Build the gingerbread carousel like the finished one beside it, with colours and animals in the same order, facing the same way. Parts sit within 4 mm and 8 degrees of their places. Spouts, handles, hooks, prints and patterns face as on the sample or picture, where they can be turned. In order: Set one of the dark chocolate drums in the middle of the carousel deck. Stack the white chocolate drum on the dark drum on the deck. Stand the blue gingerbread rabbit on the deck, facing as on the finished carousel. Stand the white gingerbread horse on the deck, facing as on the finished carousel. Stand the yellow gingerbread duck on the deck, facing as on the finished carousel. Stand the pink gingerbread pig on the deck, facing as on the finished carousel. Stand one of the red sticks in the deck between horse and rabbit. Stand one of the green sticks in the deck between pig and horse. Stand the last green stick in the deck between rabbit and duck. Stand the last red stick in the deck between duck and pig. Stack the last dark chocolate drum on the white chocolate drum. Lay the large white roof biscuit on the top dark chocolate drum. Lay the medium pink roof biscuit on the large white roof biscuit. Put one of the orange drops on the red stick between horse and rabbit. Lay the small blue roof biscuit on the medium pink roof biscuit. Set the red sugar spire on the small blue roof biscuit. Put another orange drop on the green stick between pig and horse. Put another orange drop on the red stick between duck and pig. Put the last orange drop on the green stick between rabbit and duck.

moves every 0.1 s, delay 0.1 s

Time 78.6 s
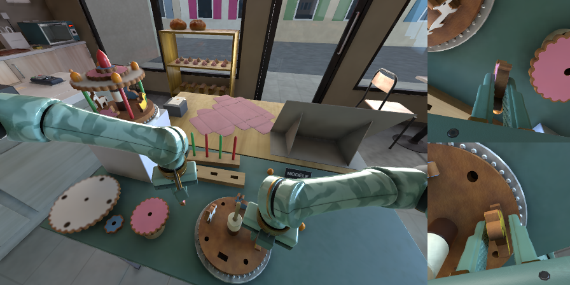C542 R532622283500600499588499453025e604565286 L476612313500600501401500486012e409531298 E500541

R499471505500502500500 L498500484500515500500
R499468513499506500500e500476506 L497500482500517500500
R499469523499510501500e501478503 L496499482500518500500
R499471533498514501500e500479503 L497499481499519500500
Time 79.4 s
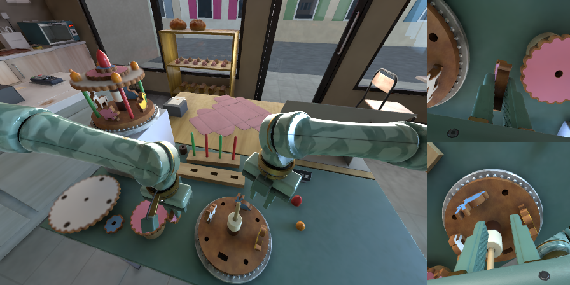C542 R532598302497600496572499430028e604547290 L473612299501600501406500534012e404533296 E500541

R498493547499518502500 L502500488500518500500
R498497549499518502500 L506499489500519500500
R498499550499518502500 L510499490500519500500
R499500550500519502500 L514500490500518500500
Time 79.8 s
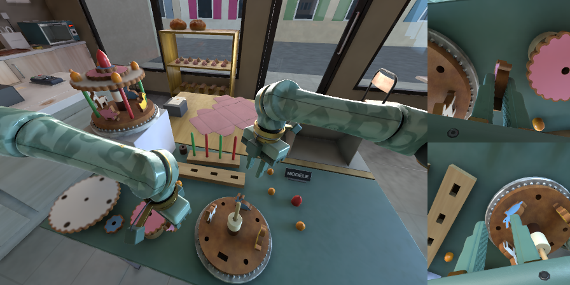C542 R532594323493600495550499414028e599545293 L474612294501600501419500559012e405534297 E500541

R499501550500519502500 L516500490500518500500
R498501550500518502500 L516499489500519500500
R498501549501518502503 L516499489500519500500
R498501547501518502500 L516500488500519500500
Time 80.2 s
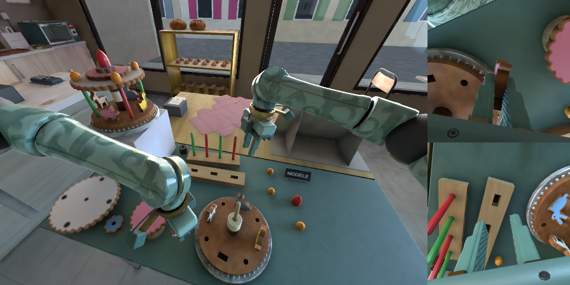C542 R531594345488599495525498403028e590545298 L480612289500600501439499580012e412535300 E500541

R498501544501516502500 L517500487500518500500
R499501534501512501500 L516499487500518500500
R499501521501508500500 L514499487500519499500
R499500510 L513499488500519499500
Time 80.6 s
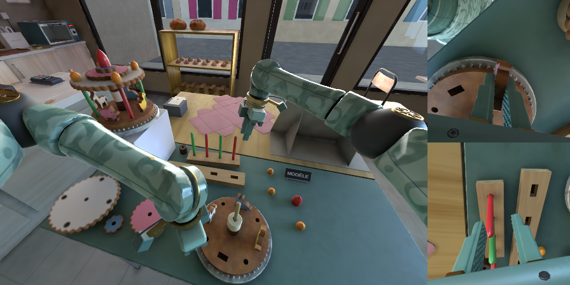C542 R531594363485599498502499400031e576545302 L487612284500600501464499593012e421536303 E500541

R500500503501501500500 L512500489500519500500e516507503
L511500490500518500500e513508503
R500501499501500500500 L511500490500518500500
L511499492500519500500
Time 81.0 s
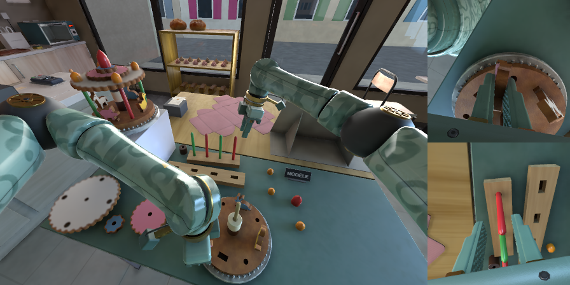C542 R531594366485599500498499400031e573545302 L493613279500600501492499600012e428539304 E500541

L513499494500519500500
L516500496500518500500
L518500499500518500500
L518499500500518499500
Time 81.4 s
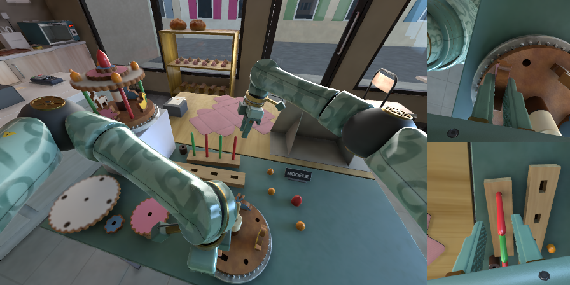C542 R531594366485599500498500400031e574545302 L499613276500600501520499598012e435541305 E500541

L516499500500516499500
L512500499500512500500
R500499500 L509500499501508500500
hold
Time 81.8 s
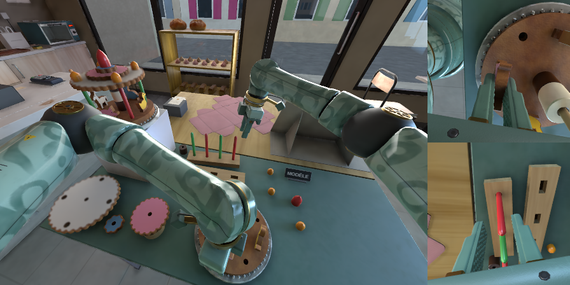C542 R531594366485599500498500400031e574545302 L505613276500600500543500590012e441543305 E500541

L501499500500501500500
hold
hold
hold
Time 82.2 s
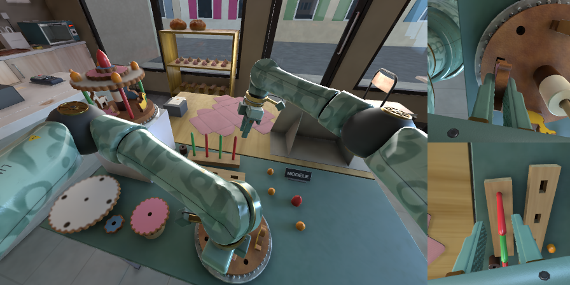C542 R531594366485599500498500400031e574545302 L507612276500600501546499589012e442543305 E500541

L500501500
L499502500
L499504500
L500505500
L500505499e499508500
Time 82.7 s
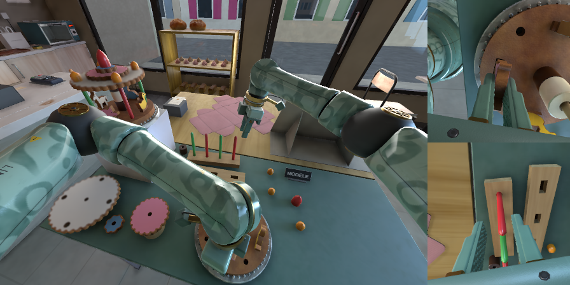C542 R531594366485599500498500400031e574545302 L506614277500600501546499589012e442544305 E500541

L500505499
L500505499
L500505500
L500505500
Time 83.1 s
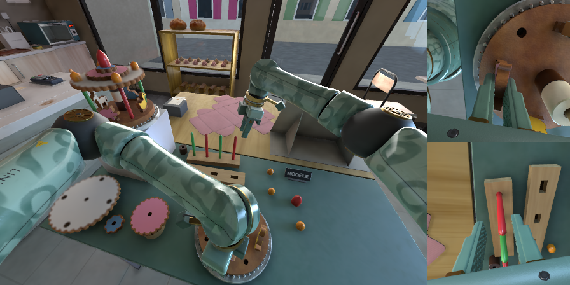C542 R531594366485599500498500400031e574545302 L506616277500600501546499589012e442547305 E500541

L500505499
L500505499
L500505499
L500505500
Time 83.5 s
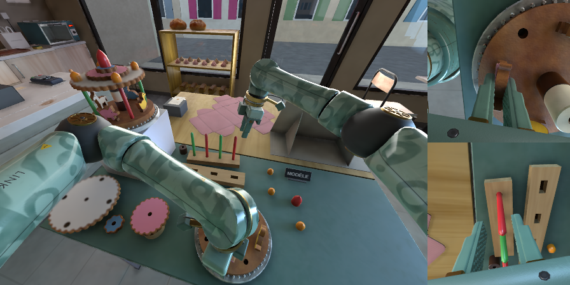C542 R531594366485599500498500400031e574545302 L506618277500600501546499589012e442548305 E500541

L500504500
hold
hold
L500500499500500500514
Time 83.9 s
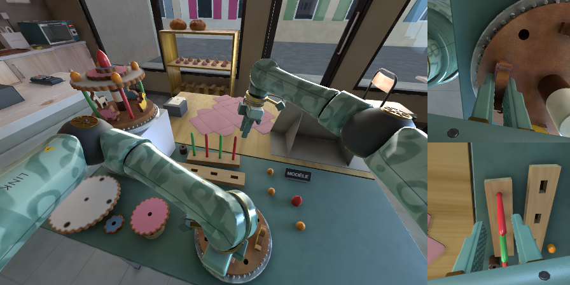C542 R531594366485599500498500400031e574545302 L506620277500600501546499589012e442550305 E500541

hold
hold
hold
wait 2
R497502499 L500494500
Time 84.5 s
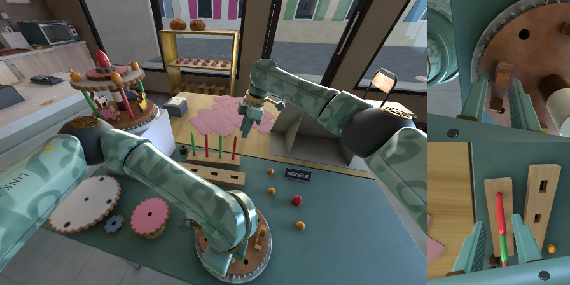C542 R531594366485599500498500400031e574545302 L506620277500600501546499589026e442550305 E500541

R494505499 L499487500
R491510500 L499478502500499500500
R490516500 L497471506500497500500
R491523500 L494467515500493499500
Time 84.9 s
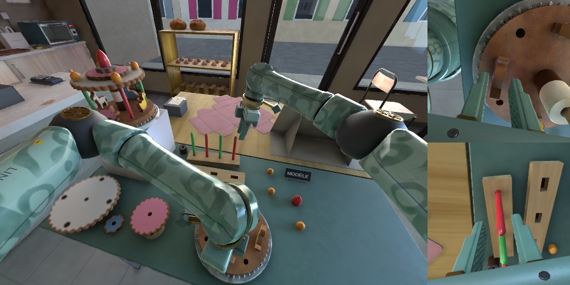C542 R529598366485599500498500400031e572546303 L506613277500600501545499589026e442545305 E500541

R493527499 L491467525499489499500
R495526499 L489468533499485498500e472480496
R496523500 L487469538500483498503e470484495
R497516500 L486470540500482498500
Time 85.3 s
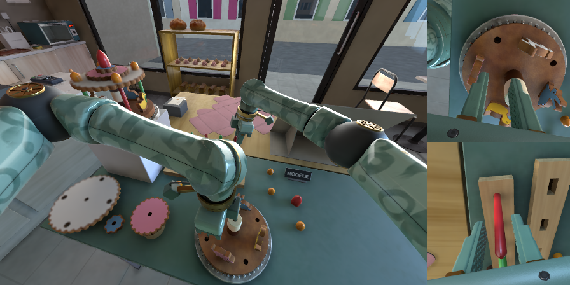C542 R526609366485599500498500400031e569552303 L502599289503600500528499596026e432535305 E500541

R498509499500500500477 L485473540499482498500
L485479543500482498500
L484486545500482499500
L483493548501482499500
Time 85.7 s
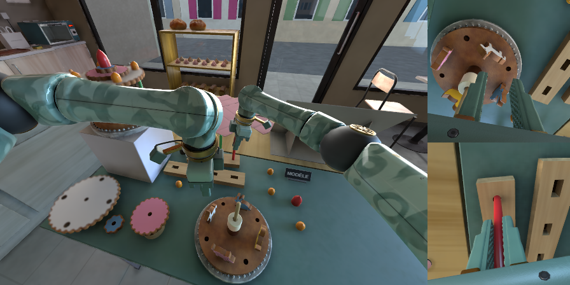C542 R525613366485599500498500400011e567554303 L496588308506600500501500600029e421529302 E500541

L483497549501482498500
R501499500500500500497 L483500549501482498500
L483501549501481498500
L483502550502481498500
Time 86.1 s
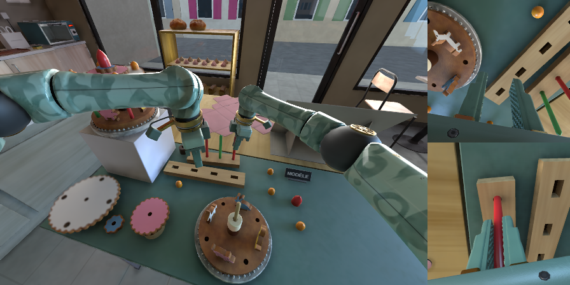C542 R525613366485599500498500400011e567554302 L488587329509600502474500596029e417529301 E500541

L483504550502482498503
L483507549502482498500
L483509548502482499500
L483510547502483499500
